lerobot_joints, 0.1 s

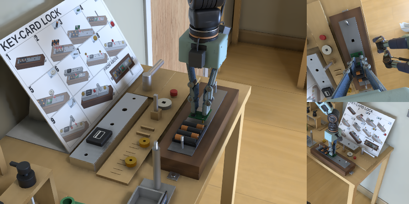R joints 7 35 -37 118 35 38 36, 368 -252 82, 0 1 -100, -98 21 0, 15. Torso joints 368. Base. Camera 282 591 668, 19 -80 -56, -98 -21 -3
{"j1.pos": 6.7, "j2.pos": 35.0, "j3.pos": -36.7, "j4.pos": 118.2, "j5.pos": 34.6, "j6.pos": 38.2, "j7.pos": 35.7, "grip.pos": 11, "t1.pos": 367.7, "forward.pos": 0.0, "left.pos": 0.0, "turn_left.pos": 0.0}

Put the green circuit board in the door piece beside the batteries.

{"j1.pos": 7.6, "j2.pos": 36.0, "j3.pos": -35.6, "j4.pos": 118.3, "j5.pos": 35.8, "j6.pos": 37.0, "j7.pos": 34.8, "grip.pos": 7, "t1.pos": 367.7, "forward.pos": 0.0, "left.pos": 0.0, "turn_left.pos": 0.0}
